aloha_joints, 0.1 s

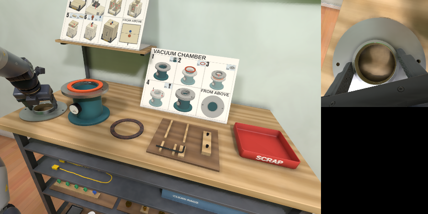R joints -25 30 86 -5 36 10, 567 225 24, 46 16 -87, 32 -95 0, 80. Torso joints 326. Base. Camera -45 -267 405, 88 -2 -48, 2 -100 8
[-0.439, 0.521, 1.495, -0.095, 0.620, 0.171, 0.73, 0.326, 0.000, 0.000, 0.000]

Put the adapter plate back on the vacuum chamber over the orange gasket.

[-0.441, 0.496, 1.466, -0.099, 0.675, 0.180, 0.64, 0.326, 0.000, 0.000, 0.000]
